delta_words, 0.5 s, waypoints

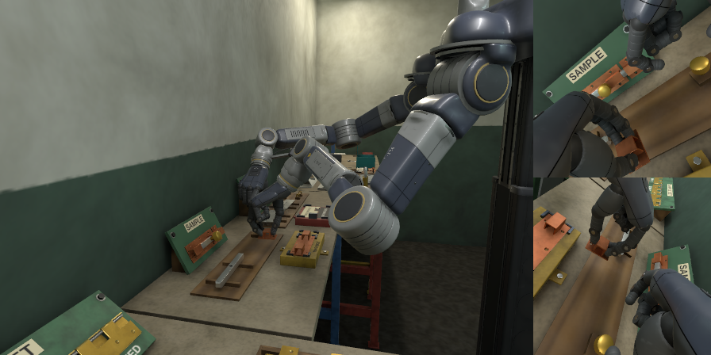R -27 284 1043, 1 100 0, -36 0 -93, 36, tips 15 12 112, 15 82 113, 6 44 74, -10 40 66, -21 39 59. L -2 296 905, 0 100 0, 98 0 -21, 14, tips 16 -32 125, 25 -61 125, 7 -61 126, -10 -43 56, -22 -42 50. Base. Camera 1192, 0 17 99, 100 1 0

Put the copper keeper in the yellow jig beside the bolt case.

R left 14 down 6 away 15 ccw 6 close 1t500500500i501501500m500500500r500500500l500501499 L right 90 down 1 away 83 cw 2 close 14t502479493i498510497m499510496r500500500l501500500 B500500500
